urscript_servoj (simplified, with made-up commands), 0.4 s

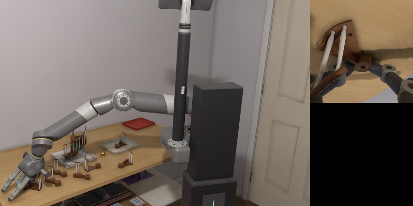R joints -84 75 12 47 -54 50 -38, 153 834 24, 28 34 -90, -73 68 3, 22, tips 0 -24 174, 30 106 171, 0 21 178, -30 94 176. Torso joints 793. Base. Camera -1366 643 873, 92 -26 -29, -26 -96 4
servoj([-1.4627, 1.3107, 0.2163, 0.8155, -0.9347, 0.8731, -0.6672])
rq_move(219)
set_thumb([0.000, -0.024, 0.174])
set_index([0.030, 0.106, 0.171])
set_middle([0.000, 0.021, 0.178])
set_ring([-0.030, 0.094, 0.176])
set_torso([0.793])
set_base([0.000, 0.000, 0.0000])

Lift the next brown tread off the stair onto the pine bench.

servoj([-1.4596, 1.2683, 0.2178, 0.8527, -0.9310, 0.8816, -0.6695])
rq_move(163)
set_thumb([0.000, -0.043, 0.175])
set_index([0.030, 0.120, 0.161])
set_middle([0.000, 0.040, 0.177])
set_ring([-0.030, 0.114, 0.165])
set_base([0.000, 0.000, -0.0001])
